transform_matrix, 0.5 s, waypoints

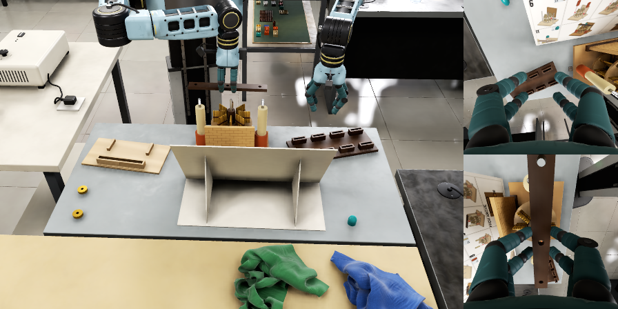R 357 56 1059, 0 -2 -100, -97 25 0, 21, tips 19 -18 130, 19 20 131, -19 19 130, -19 -18 130. L 523 303 1061, 0 0 -100, -42 -91 0, 41, tips 19 28 131, 19 -29 131, -19 -29 131, -19 29 131. Base. Camera 1461 -152 1754, -74 15 -65, 20 98 -1
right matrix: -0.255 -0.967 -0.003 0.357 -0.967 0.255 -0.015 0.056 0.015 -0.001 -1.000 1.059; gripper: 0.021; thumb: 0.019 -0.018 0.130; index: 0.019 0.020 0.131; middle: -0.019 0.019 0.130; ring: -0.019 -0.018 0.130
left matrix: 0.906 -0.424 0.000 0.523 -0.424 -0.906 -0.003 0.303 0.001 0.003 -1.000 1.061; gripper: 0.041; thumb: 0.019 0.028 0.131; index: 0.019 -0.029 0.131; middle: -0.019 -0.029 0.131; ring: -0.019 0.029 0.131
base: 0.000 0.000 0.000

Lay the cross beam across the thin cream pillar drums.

right matrix: -0.250 -0.968 0.003 0.355 -0.968 0.250 0.000 0.066 -0.001 -0.003 -1.000 1.046; gripper: 0.007; thumb: 0.019 0.003 0.121; index: 0.019 -0.012 0.114; middle: -0.019 -0.012 0.114; ring: -0.019 0.012 0.114
left matrix: 0.906 -0.424 0.000 0.523 -0.424 -0.906 -0.003 0.302 0.001 0.003 -1.000 1.062; gripper: 0.042; thumb: 0.019 0.029 0.131
